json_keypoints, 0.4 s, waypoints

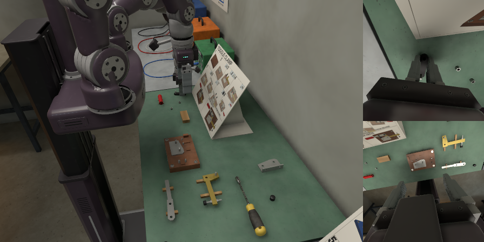R 283 -42 340, 0 0 -100, 0 -100 0, 94. L 341 446 14, 0 0 -100, -30 -96 0, 19. Base. Camera 169 -817 758, 10 80 -59, 99 -16 -6
{"right": {"points": [283.7, -42.2, 460.4, 283.6, 14.6, 340.3, 283.4, -99.4, 340.5]}, "left": {"points": [341.6, 446.6, 133.6, 335.4, 427.6, 13.7, 347.0, 464.9, 13.6]}, "base": [0.0, 0.0, 0.000]}

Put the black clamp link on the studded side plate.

{"right": {"points": [288.4, -73.7, 400.4, 306.3, -25.7, 280.4, 270.6, -121.6, 280.3]}, "left": {"points": [339.5, 436.6, 193.6, 335.8, 427.1, 73.6, 343.4, 445.6, 73.6]}, "base": [0.7, -0.2, 0.001]}
